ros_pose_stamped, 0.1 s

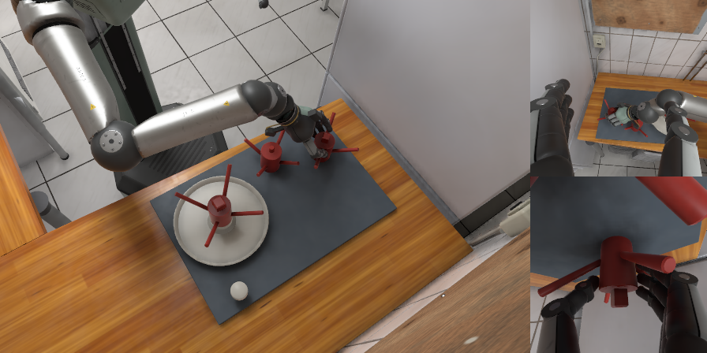R 681 -86 948, 55 30 -78, -48 88 0, 51, tips 0 -36 145, 23 32 147, 0 33 147, -23 32 147. L 526 -15 1313, 79 -44 -42, -49 -87 -1, 126, tips 0 76 145, 23 -74 147, 0 -74 147, -23 -74 147. Base. Camera 757 -650 1846, -16 40 -90, 89 45 4
right_pose: {position: {x: 0.6807, y: -0.0865, z: 0.9479}, orientation: {x: -0.231, y: 0.914, z: 0.081, w: 0.323}}
right_gripper: {position: 0.0510}
right_thumb: {thumb_x: 0.0000, thumb_y: -0.0358, thumb_z: 0.1453}
right_index: {index_x: 0.0230, index_y: 0.0324, index_z: 0.1467}
right_middle: {middle_x: 0.0000, middle_y: 0.0330, middle_z: 0.1469}
right_ring: {ring_x: -0.0230, ring_y: 0.0319, ring_z: 0.1467}
left_pose: {position: {x: 0.5262, y: -0.0148, z: 1.3131}, orientation: {x: 0.815, y: -0.216, z: 0.522, w: 0.130}}
left_gripper: {position: 0.1261}
left_thumb: {thumb_x: 0.0000, thumb_y: 0.0757, thumb_z: 0.1449}
left_index: {index_x: 0.0230, index_y: -0.0741, index_z: 0.1465}
left_middle: {middle_x: 0.0000, middle_y: -0.0741, middle_z: 0.1465}
left_ring: {ring_x: -0.0230, ring_y: -0.0741, ring_z: 0.1465}
base: {forward: 0.0000, left: 0.0000, turn_left: 0.000}

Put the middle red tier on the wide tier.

right_pose: {position: {x: 0.6806, y: -0.0866, z: 0.9481}, orientation: {x: -0.231, y: 0.914, z: 0.081, w: 0.323}}
right_gripper: {position: 0.0487}
right_thumb: {thumb_x: 0.0000, thumb_y: -0.0358, thumb_z: 0.1443}
right_index: {index_x: 0.0230, index_y: 0.0274, index_z: 0.1467}
right_middle: {middle_x: 0.0000, middle_y: 0.0326, middle_z: 0.1468}
right_ring: {ring_x: -0.0230, ring_y: 0.0269, ring_z: 0.1467}
left_pose: {position: {x: 0.5261, y: -0.0149, z: 1.3131}, orientation: {x: 0.815, y: -0.216, z: 0.522, w: 0.129}}
base: {forward: 0.0001, left: 0.0000, turn_left: 0.000}
